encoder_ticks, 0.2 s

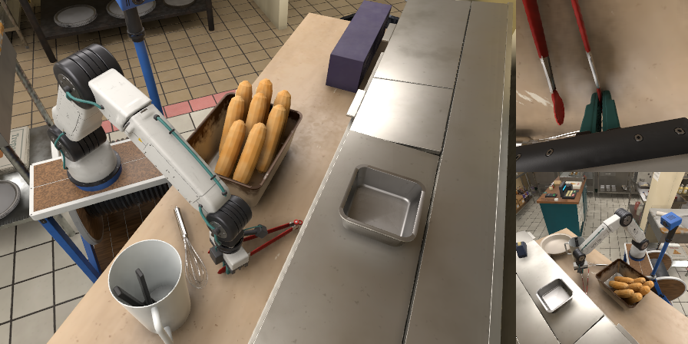R joints -31 32 91 -6 57 -68, 814 284 15, 2 -9 -100, 98 22 0, 4. Camera 1248 208 912, -61 23 -76, 36 93 -1
1694,2417,3085,1976,2702,1273,4

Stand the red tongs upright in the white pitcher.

1694,2413,3083,1977,2708,1272,0
